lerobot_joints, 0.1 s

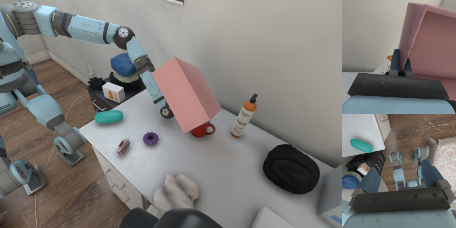R joints 103 9 -84 93 -76 97 -95, 508 64 337, 0 0 -100, 0 -100 0, 94. L joints 81 41 -123 56 -33 -91 3, 794 595 180, 54 54 64, 17 -82 54, 3. Torso joints 177. Camera 1071 37 644, -43 56 -71, 76 65 6
{"right_j1.pos": 103.2, "right_j2.pos": 8.9, "right_j3.pos": -84.0, "right_j4.pos": 92.8, "right_j5.pos": -76.5, "right_j6.pos": 97.2, "right_j7.pos": -94.5, "right_grip.pos": 100, "left_j1.pos": 81.0, "left_j2.pos": 40.9, "left_j3.pos": -122.8, "left_j4.pos": 55.9, "left_j5.pos": -32.6, "left_j6.pos": -91.5, "left_j7.pos": 2.6, "left_grip.pos": 3, "t1.pos": 176.9}

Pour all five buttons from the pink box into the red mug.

{"right_j1.pos": 103.2, "right_j2.pos": 8.9, "right_j3.pos": -84.0, "right_j4.pos": 92.9, "right_j5.pos": -76.5, "right_j6.pos": 97.2, "right_j7.pos": -94.5, "right_grip.pos": 100, "left_j1.pos": 81.5, "left_j2.pos": 41.4, "left_j3.pos": -122.3, "left_j4.pos": 56.9, "left_j5.pos": -31.8, "left_j6.pos": -90.5, "left_j7.pos": 2.3, "left_grip.pos": 0, "t1.pos": 177.1}
